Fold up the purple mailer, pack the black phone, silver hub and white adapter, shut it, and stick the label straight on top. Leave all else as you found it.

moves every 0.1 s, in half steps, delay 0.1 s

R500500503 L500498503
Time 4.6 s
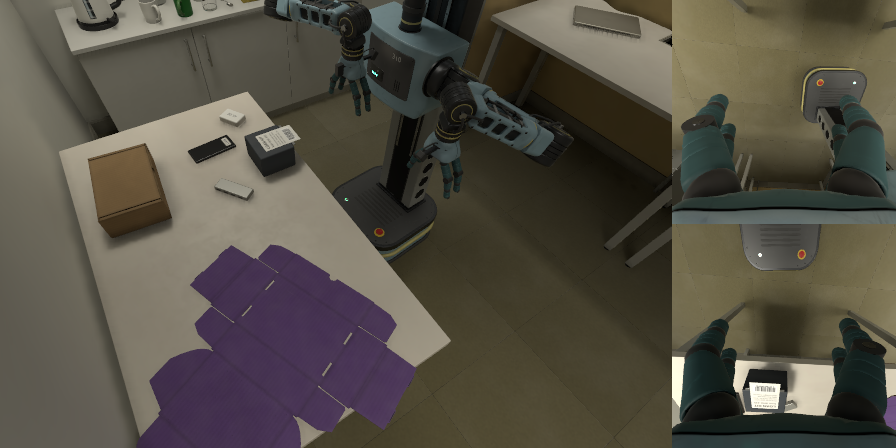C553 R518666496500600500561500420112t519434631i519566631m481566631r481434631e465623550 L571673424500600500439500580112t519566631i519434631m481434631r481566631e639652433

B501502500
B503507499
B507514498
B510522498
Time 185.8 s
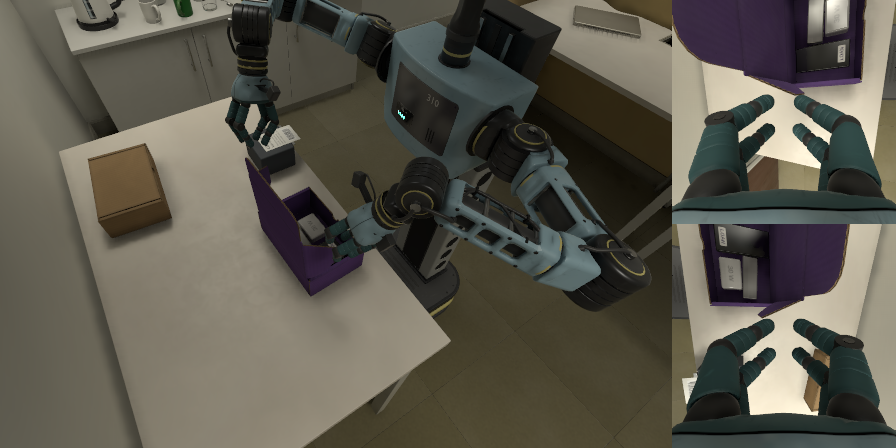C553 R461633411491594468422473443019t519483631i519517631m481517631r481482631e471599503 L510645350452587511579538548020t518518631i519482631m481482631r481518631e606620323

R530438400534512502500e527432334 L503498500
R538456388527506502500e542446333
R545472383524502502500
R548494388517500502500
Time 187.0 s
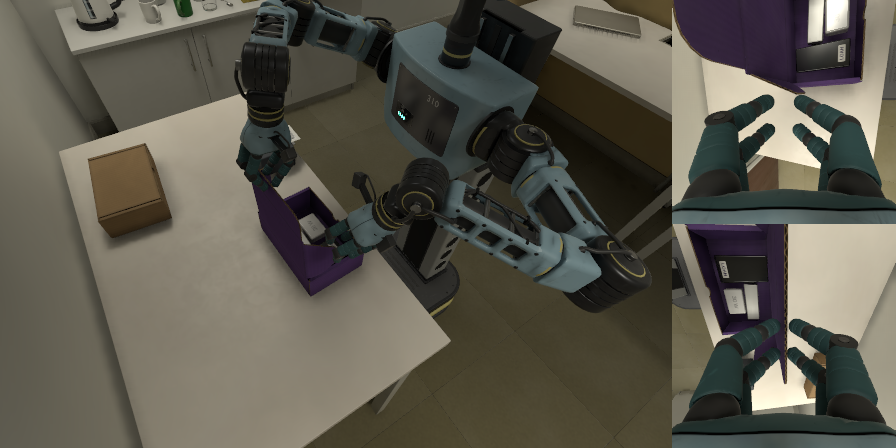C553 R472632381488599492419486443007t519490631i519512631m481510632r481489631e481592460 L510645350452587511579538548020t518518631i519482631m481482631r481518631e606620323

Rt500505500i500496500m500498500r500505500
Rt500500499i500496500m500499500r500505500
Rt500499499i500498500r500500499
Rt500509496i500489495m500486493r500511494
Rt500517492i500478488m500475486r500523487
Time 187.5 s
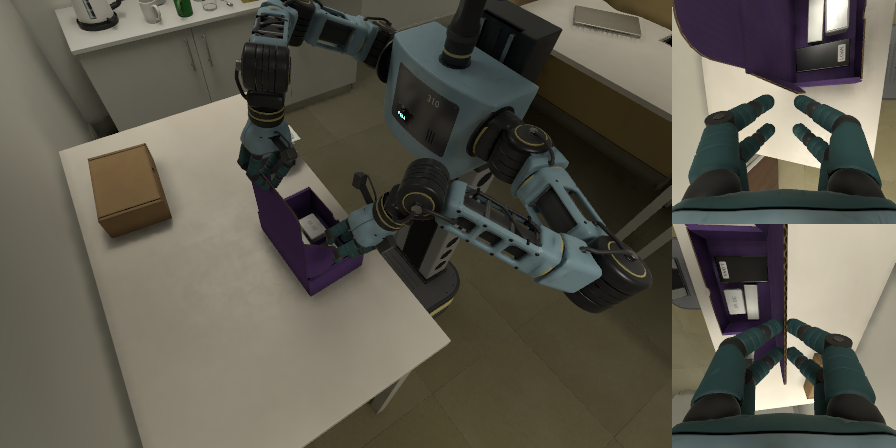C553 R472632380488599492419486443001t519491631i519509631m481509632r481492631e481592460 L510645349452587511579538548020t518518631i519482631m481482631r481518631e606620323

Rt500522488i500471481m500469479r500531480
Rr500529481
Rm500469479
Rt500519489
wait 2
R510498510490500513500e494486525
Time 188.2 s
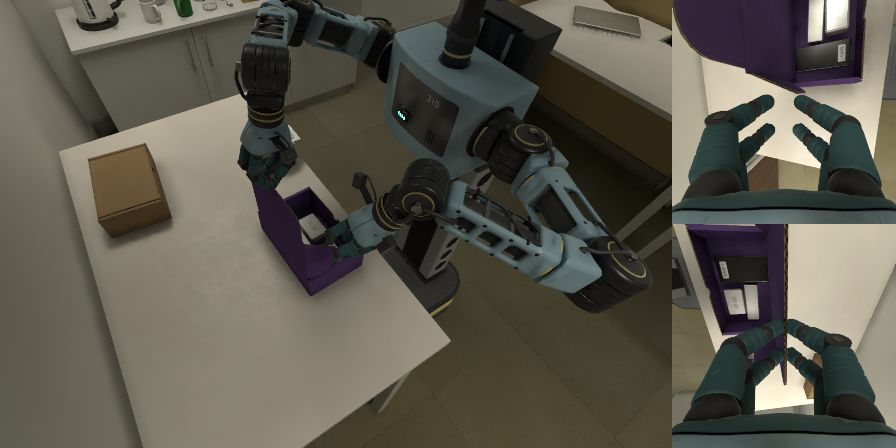C553 R472632380488599492419486443000t519495630i519507631m481507631r481494630e481593460 L510645349452587511579538548020t518518631i519482631m481482631r481518631e606620323

R520500517481500527500e489476548
R529502525472500536500e487470565
R535506529470500540500
R537510529470500540500
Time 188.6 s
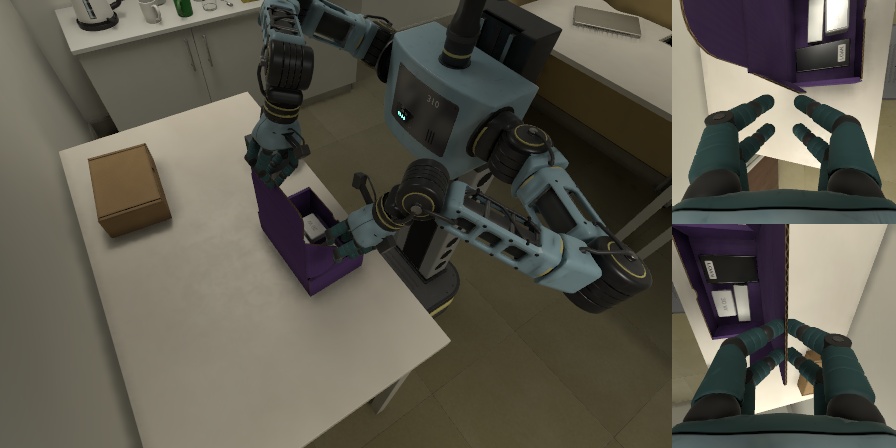C553 R475633382475595483422469445000t519495630i519508631m481507631r481494630e480590466 L510645349452587511579538548020t518518631i519482631m481482631r481518631e606620323

R538514527470500540500
R536522528472500539500
R536528528474500535500r500527483
R535534526479500528500
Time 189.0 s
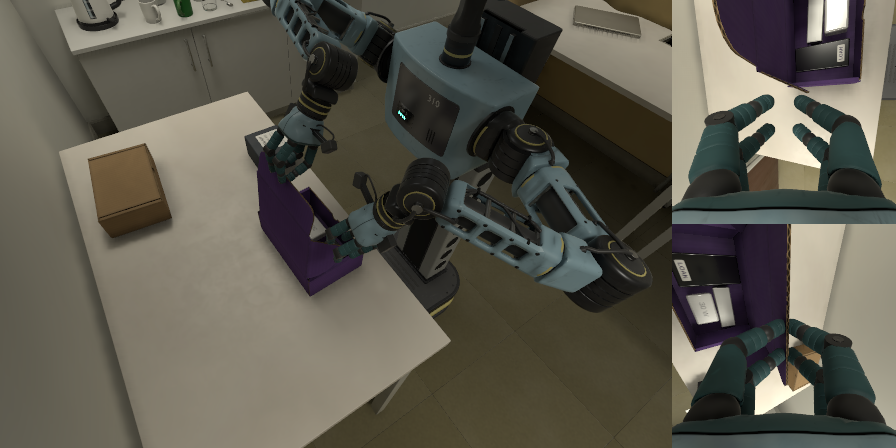C553 R481634387452581466434441453000t519495629i519508631m481508631r481495630e479585476 L510645350452587511579538548020t518518631i519482631m481482631r481518631e606620323

R531542524484500522500
R526554521491500514500e504496495
R520562517494500509500
R511552512m500469480r500527482
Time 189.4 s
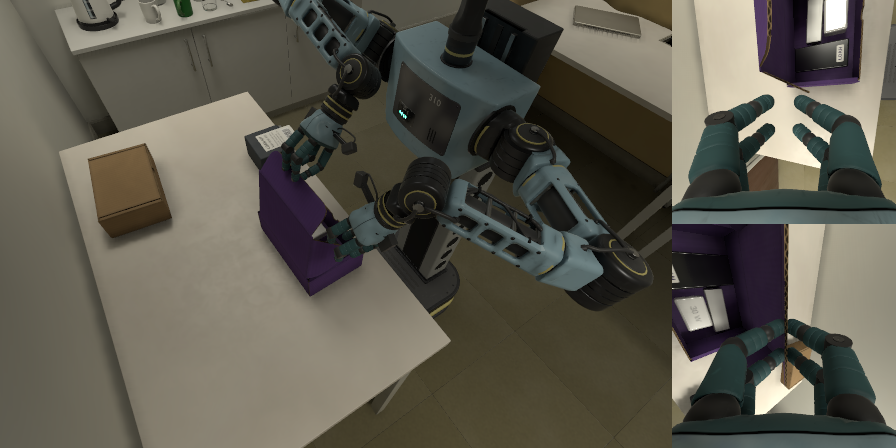C553 R486638390444572460441431458000t519495630i519508630m481508631r481495630e480583477 L510645350452587511579538548020t518518631i519482631m481482631r481518631e606620323

Ri500473483m500470481r500528480
R502516503t500521488i500475484m500471482r500530479
hold
Ri500476485m500472483r500530479
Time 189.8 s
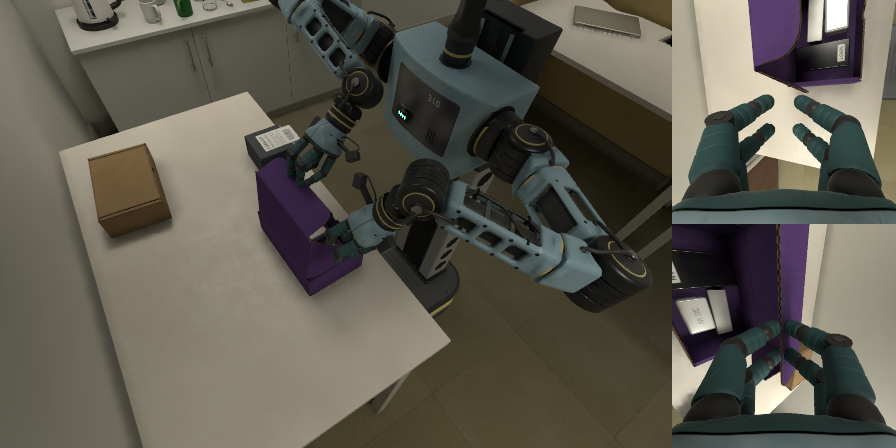C553 R487643391442571460442429459000t519493631i519506629m481506630r481493631e480583476 L510645349452587511579538548020t518518631i519482631m481482631r481518631e606620323

hold
R498508501t500511494i500487494m500485493r500517491
R501512504t500499500i500499500m500499500r500500501
R505516506t500498500i500502500m500502500r500498500
R506516508t500497500i500504500m500504500r500496499
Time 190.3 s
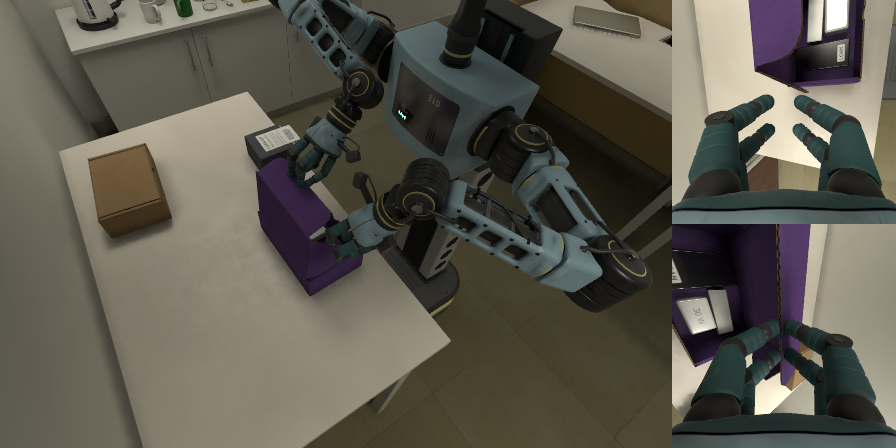C553 R487644391442571460442430459000t519491631i519507629m481507630r481491632e480583476 L510645349452587511579538548020t518518631i519482631m481482631r481518631e606620323

R507516510t500494499i500508500m500507500r500493498
R507516510t500493499i500510501m500508500
R505524506500500500500t500496500i500510502m500508501r500496500
R500540503498500501500i500508502
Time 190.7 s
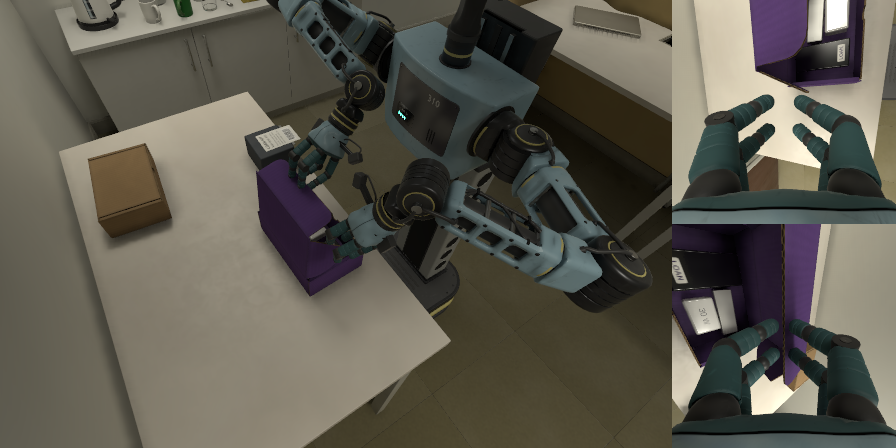C553 R489646392443571460442430459012t519486631i519514630m481514630r481486631e480584476 L510645349452587511579538548020t518518631i519482631m481482631r481518631e606620323

R485552494496500505500m500503501
R467554480495500506500e493522475
R453550471494500509500m500499500
R446546465494500509500i500500501m500498500
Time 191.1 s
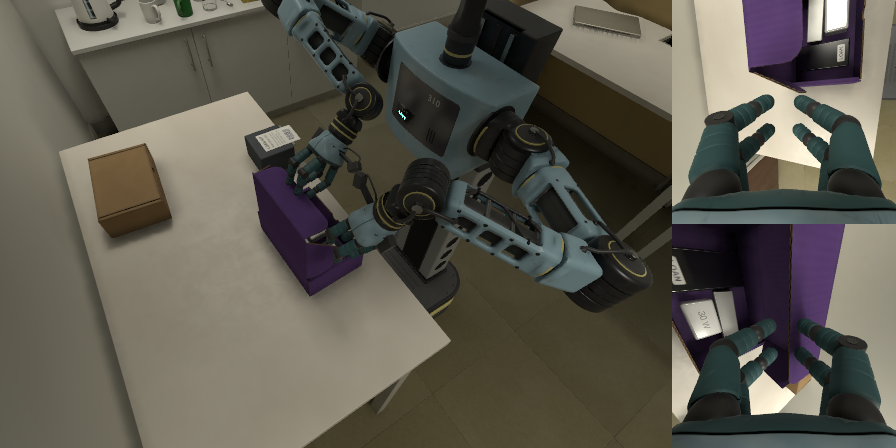C553 R487652391441569458443428460021t519485631i519522631m481520631r481484631e479586473 L510645349452587511579538548020t518518631i519482631m481482631r481518631e606620323

R453540471i500498500m500496500
Ri500495499m500495500
R496504501i500493499
R526478521m500494500
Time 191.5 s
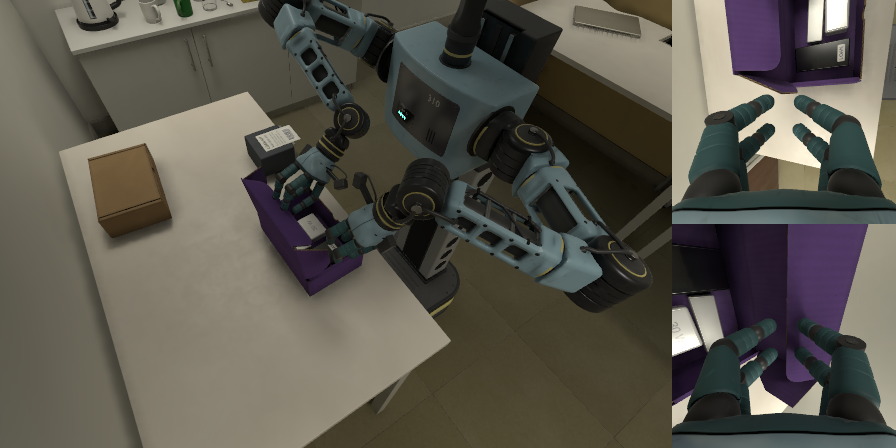C553 R480658386439566456446425462019t519485631i519520631m481520632r481484631e478590470 L510645349452587511579538548020t518518631i519482631m481482631r481518631e606620323

R539452531502502496500m500494499
R533432527505502494500e512466529
R514418512507502490500m500496499e511468534
R493408498507500490500e510472533
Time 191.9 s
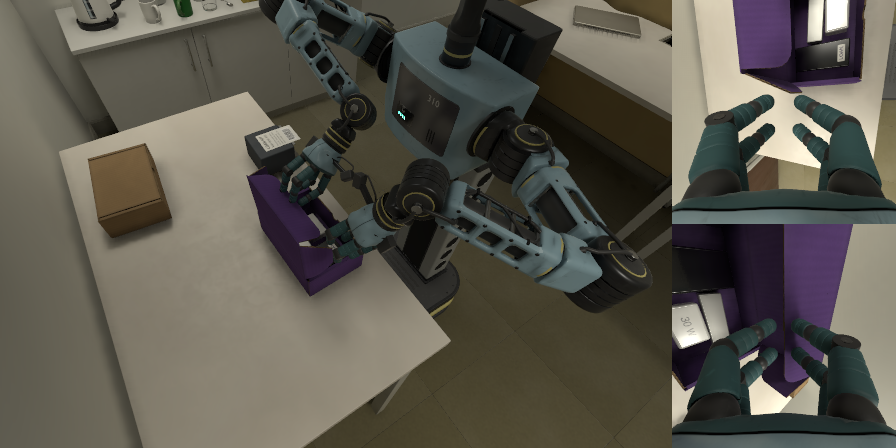C553 R485653390439567457445426461015t519485631i519515631m481516631r481484631e479587472 L510645349452587511579538548020t518518631i519482631m481482631r481518631e606620323

R484420492507500490500e507480525
R487446492m500501500
hold
R498490501m500502500
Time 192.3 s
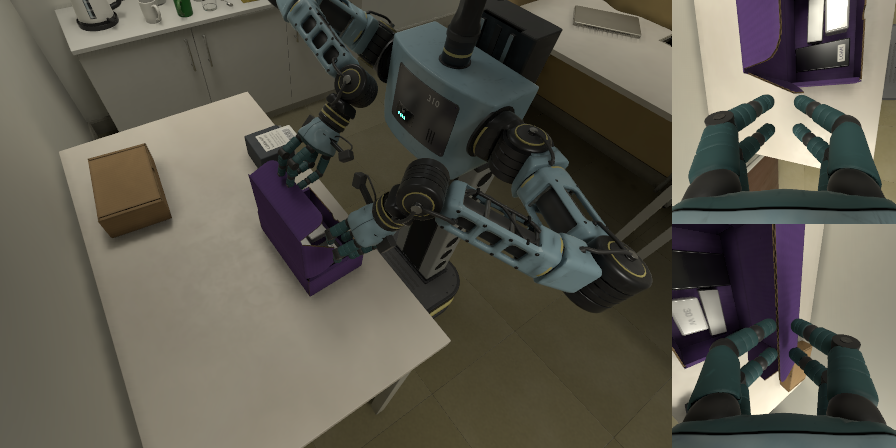C553 R483640389443572460441431458015t519485631i519515631m481514631r481484631e480583477 L510645349452587511579538548020t518518631i519482631m481482631r481518631e606620323

hold
hold
hold
hold
R477482535506476495500t500488500i500512500m500512500r500488500 L497494482498526507500t500512500i500488500m500489500r500511500
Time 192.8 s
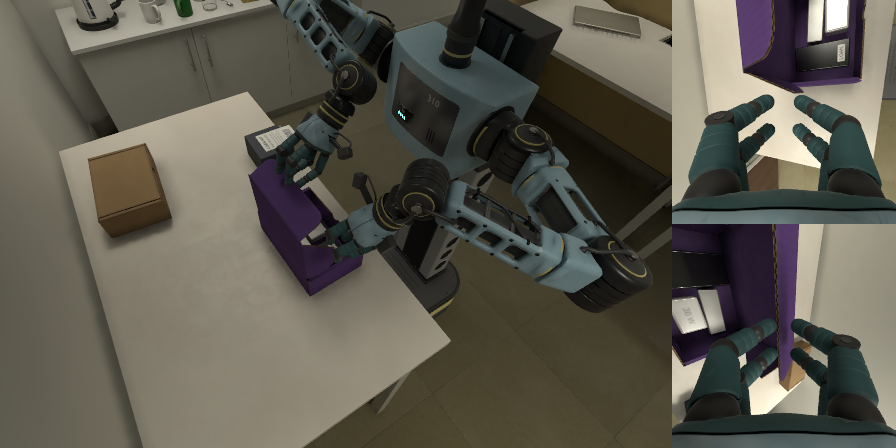C553 R483639389443572460441431458015t519485631i519515631m481515631r481484631e480583477 L510645349452587511579538548020t518518631i519482631m481482631r481518631e606620323

R452466566514450492500t500484500i500516500m500516500r500485500 L491488462492552513500t500513500i500487500m500487500r500513500
R433456591519428488500t500487500 L485484451492572519500
R427458596519420486500 L481484454488580521500
R434468582519416486500 L479488463490582523500
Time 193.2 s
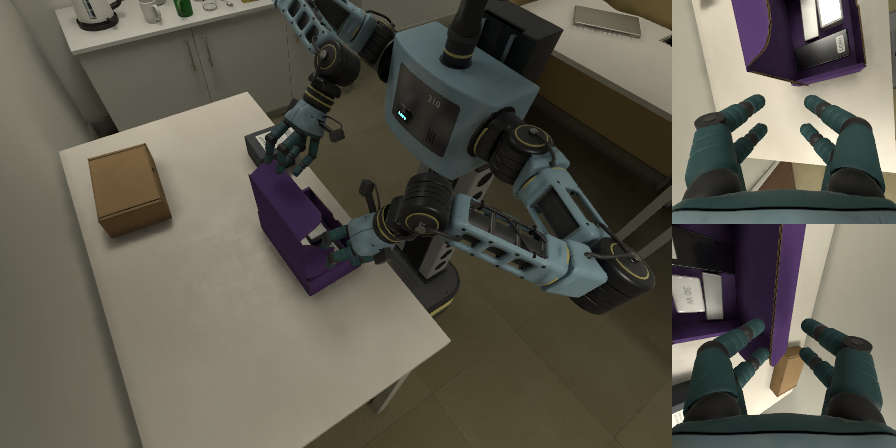C553 R477634398458578453451437439043t519470631i519529631m481529631r481471631e475590500 L508644344451584522586544524043t518530631i519471631m481470631r481530632e607621323

R441478565519416486500 L481492469490584523500
R451490547508414487500r500499500e494560565 L480496480494582525500
R454500535496414485500 L477500490498582527500
R454512525486414485500 L472502503502582529500
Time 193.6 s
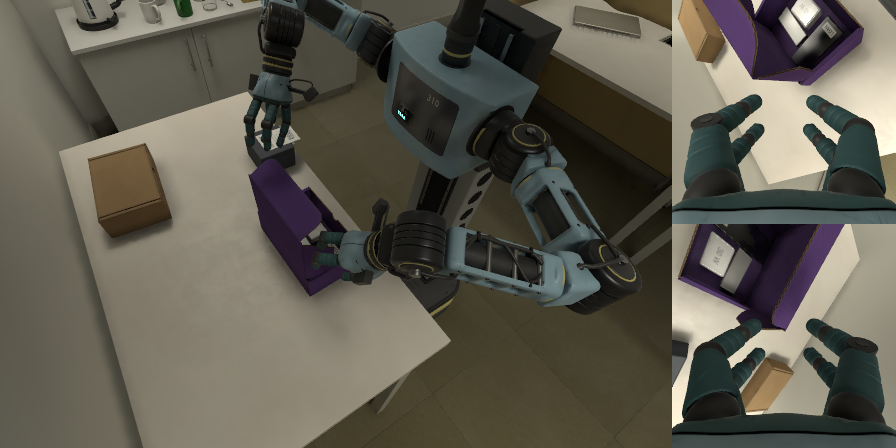C553 R469631407485584448476446419046t519469631i519531631m481531631r481469631e473598511 L505642340454580537583554488045t518531631i519469631m481469631r481531631e603623323

R452522516481414484500 L469504516502582529500e430516500
R449534506479414486500 L463508528503582530500e418516504
R449542499479416486500 L464510535502578529500e416514508
R449554489479416486500 L475508529503556520500
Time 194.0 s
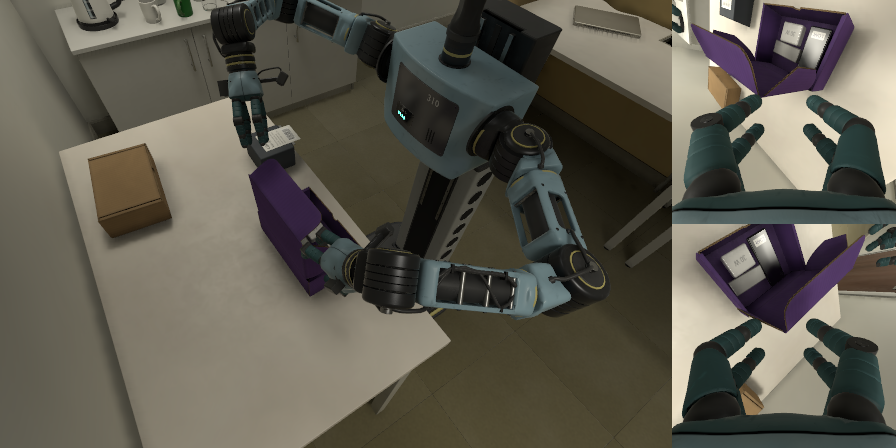C553 R462634410519580443510440420046t519469631i519531631m481531631r481469631e471608514 L501643341464573557561565455045t518531631i519469631m481469631r481531631e593625322

R452558483479420486500 L486506518
R469546486484440489500
R486526491 L502500503500504503500
hold
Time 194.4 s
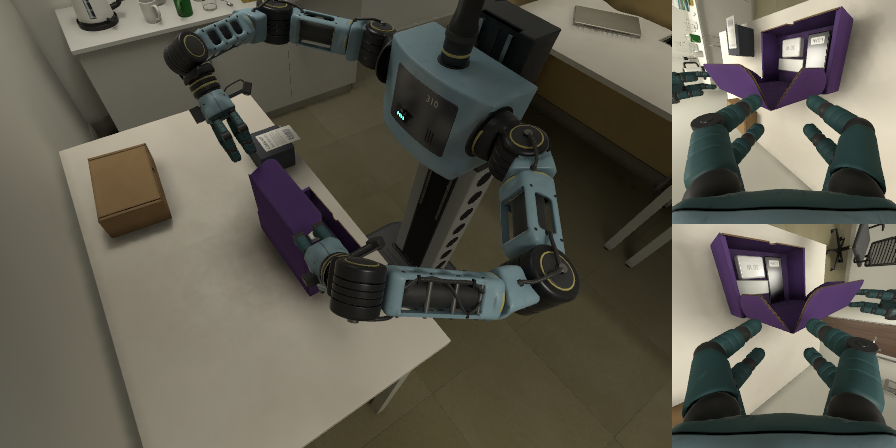C553 R454643408549571449536430438046t519469631i519531631m481531631r481469631e467615501 L497644345473570566542571443045t518531631i519469631m481469631r481531631e585627323

hold
hold
hold
R501500502
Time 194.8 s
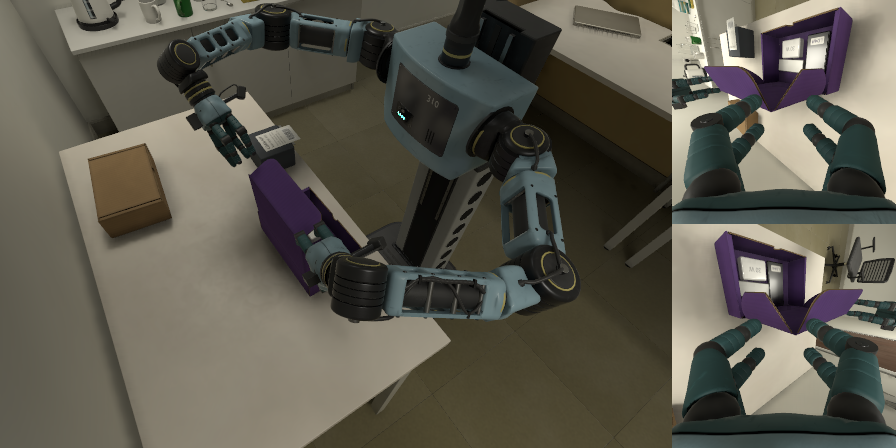C553 R454644408553570451539429441046t519469631i519531631m481531631r481469631e466616498 L498644345473570566541571443045t518531631i519469631m481469631r481531631e585627323

hold
L501498502
hold
hold
hold
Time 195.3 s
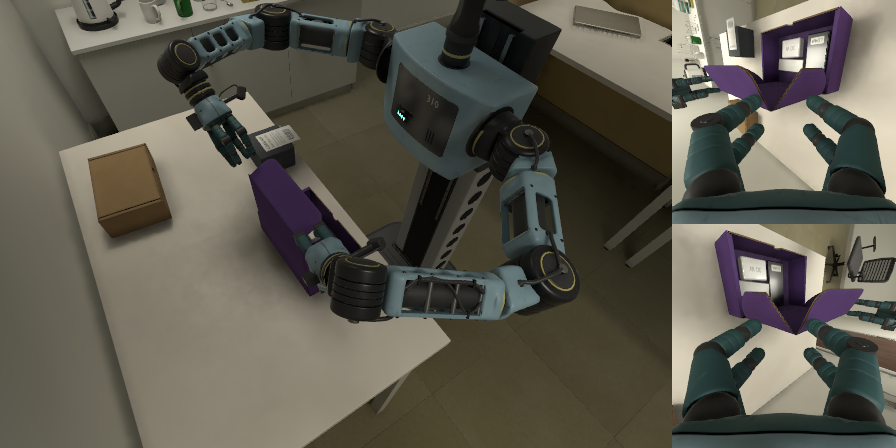C553 R454644408553570451539429441046t519469631i519531631m481531631r481469631e466616499 L497644345473570566541571443045t518531631i519469631m481469631r481531631e585627323

R518512474502496499500e497496470 L479512526500504497500
R535522446502492496500 L459524549504508495500
R544526429504490495500 L448526564505512494500
R543522435504490495500 L451522562505510494500
R539514455500492500500 L470514553500508500500
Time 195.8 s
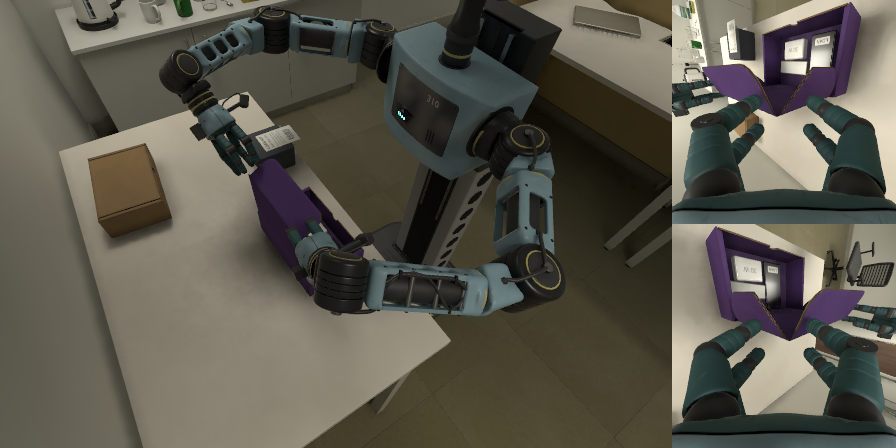C553 R458646401555569454540429441046t519469631i519531631m481531631r481469631e466617493 L493647350477569568541571442045t518531631i519469631m481469631r481531631e579628325

R540508480495494506500 L492510546493506508500
R549508505488496517500 L522506546488504517500
R561510524484494525500e501498567 L545508549483506523500e562504483
R569518535483486530500e504498575 L558516554479514528500e570502482
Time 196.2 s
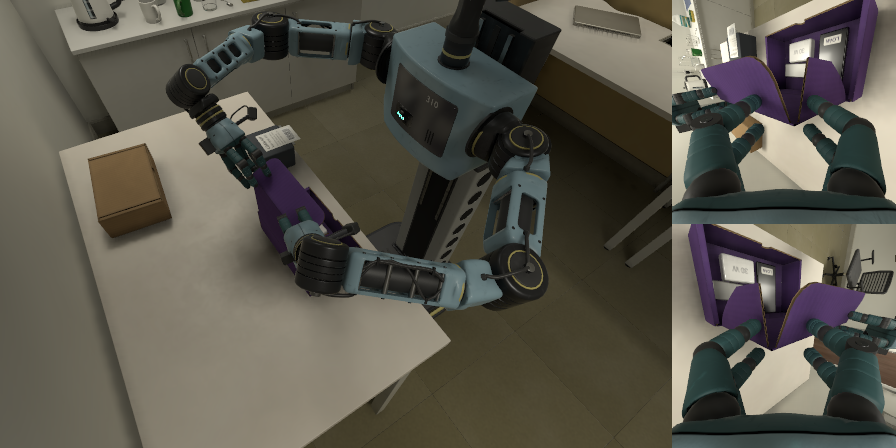C553 R464649396556570455544430444046t519469631i519531631m481531631r481469631e466617490 L490649358478570568537570439046t518531631i519469631m481469631r481531631e576629326

R574524542483476533500e505498564 L563526557473524528500
R574534542485470536500e507504555 L563536557471530527500
R570542542489468538500e508500547 L563544553468532524500
R561550547491470542500 L564552542464532522500
